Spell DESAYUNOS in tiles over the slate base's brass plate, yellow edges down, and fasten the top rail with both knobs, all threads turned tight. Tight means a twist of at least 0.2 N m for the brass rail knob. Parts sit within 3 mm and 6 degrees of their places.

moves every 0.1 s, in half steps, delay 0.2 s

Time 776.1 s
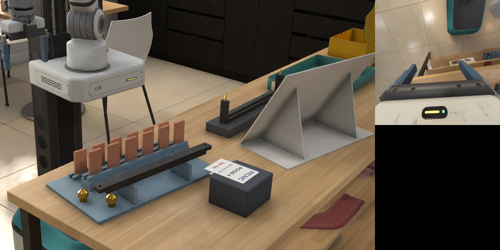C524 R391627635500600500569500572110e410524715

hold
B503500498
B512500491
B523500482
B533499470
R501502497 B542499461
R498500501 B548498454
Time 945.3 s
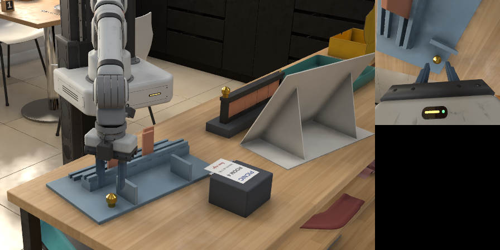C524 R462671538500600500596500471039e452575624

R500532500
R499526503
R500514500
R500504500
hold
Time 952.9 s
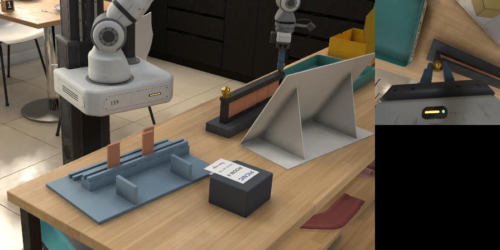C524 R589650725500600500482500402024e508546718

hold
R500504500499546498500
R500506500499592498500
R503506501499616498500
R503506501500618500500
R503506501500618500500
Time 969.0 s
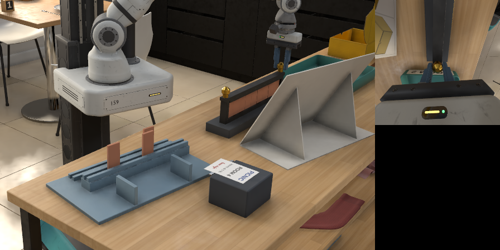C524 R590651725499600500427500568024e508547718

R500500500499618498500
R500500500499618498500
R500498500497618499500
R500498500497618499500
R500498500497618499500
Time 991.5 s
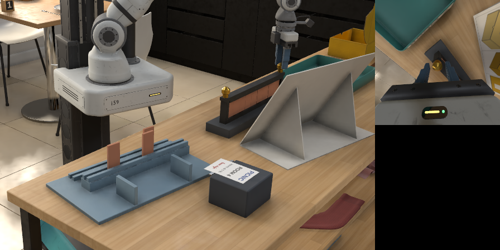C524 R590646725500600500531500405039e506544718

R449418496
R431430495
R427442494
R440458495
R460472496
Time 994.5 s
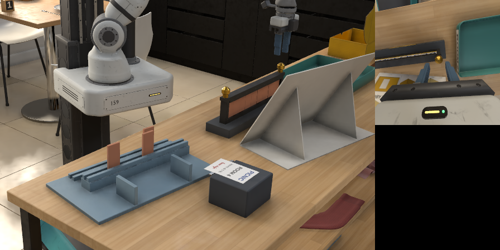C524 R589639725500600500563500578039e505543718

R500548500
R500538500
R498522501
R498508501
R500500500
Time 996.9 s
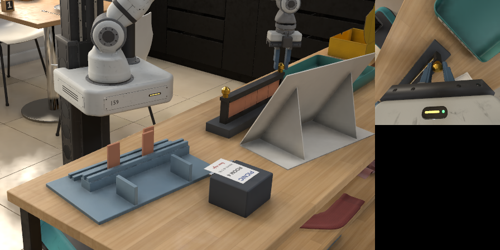C524 R590651725500600500600500496025e509547718

R500502500500584500500
R500502500500566500500
R500502500500548500500
R500500500499532498500
R500500500500520500500
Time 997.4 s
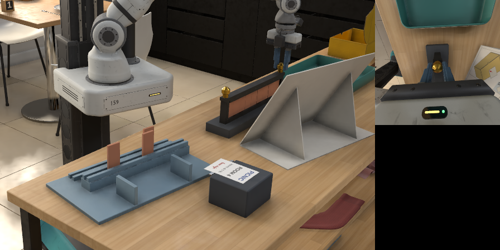C524 R590651725500600500577500436025e509547718

R500500500500512500500
R500500500500508500500
hold
hold
R500502500500502500515
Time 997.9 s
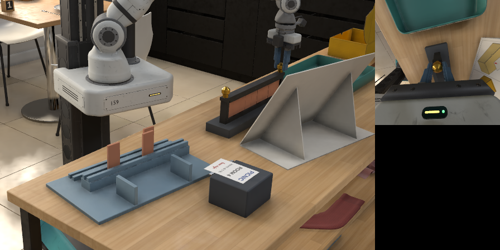C524 R590651725500600500570500429024e508547718

hold
hold
R500498500
hold
hold
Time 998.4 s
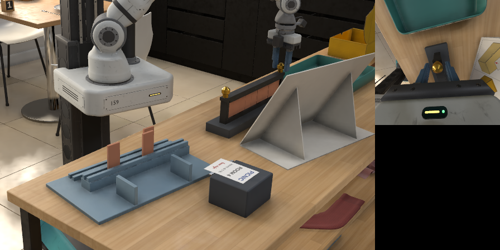C524 R590651725500600500570500428039e509547718

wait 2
R500482500
R500460500
R497434499
R491420499
R473414498
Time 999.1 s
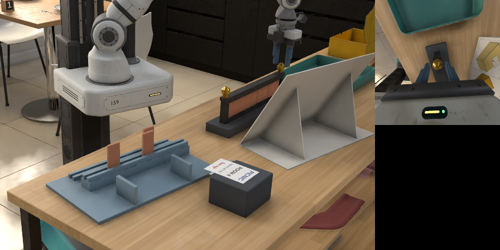C524 R590644725500600500570500428039e506544718

R451418496
R431430495
R425442495
R440458495
R462474496
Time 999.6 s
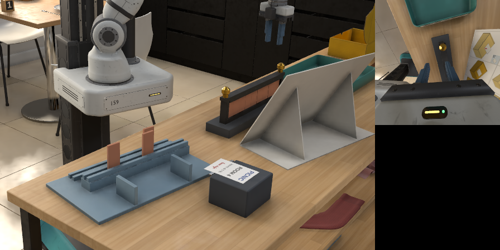C524 R577625724500600500570500428039e490533717

R482490498
hold
hold
hold
hold
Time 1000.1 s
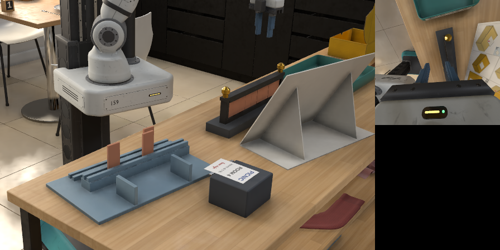C524 R572621723500600500570500428039e484530716

hold
hold
hold
hold
hold
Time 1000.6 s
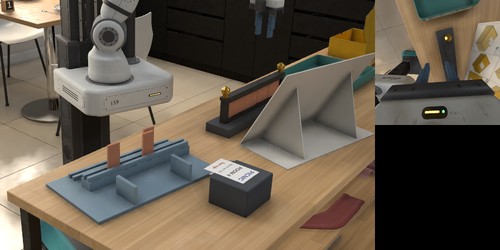C524 R572621723500600500570500428039e484530716

hold
hold
hold
hold
hold
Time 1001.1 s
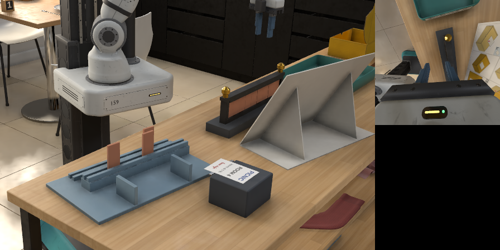C524 R572621723500600500570500428039e484530716

done
